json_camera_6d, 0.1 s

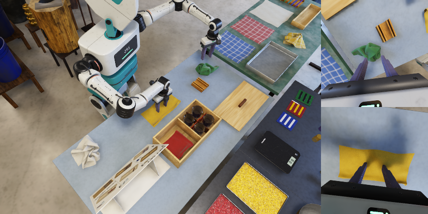R 7 3 1423, -4 54 84, 73 -56 40, 58. L 324 -356 1496, -3 55 84, -90 35 -26, 52. Base. Camera 1211, 4 -54 -84
{"right": {"position": [0.007, 0.003, 1.423], "rotation": [-0.685, -0.623, 0.376, 0.727, -0.561, 0.395], "gripper": 0.058}, "left": {"position": [0.324, -0.356, 1.496], "rotation": [0.439, 0.760, -0.479, -0.898, 0.352, -0.264], "gripper": 0.052}, "base": [0.000, 0.000, 0.000]}

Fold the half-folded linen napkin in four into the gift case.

{"right": {"position": [0.007, 0.005, 1.426], "rotation": [-0.686, -0.622, 0.377, 0.726, -0.563, 0.393], "gripper": 0.058}, "left": {"position": [0.324, -0.356, 1.497], "rotation": [0.439, 0.760, -0.479, -0.898, 0.352, -0.264], "gripper": 0.052}, "base": [0.000, 0.000, 0.000]}
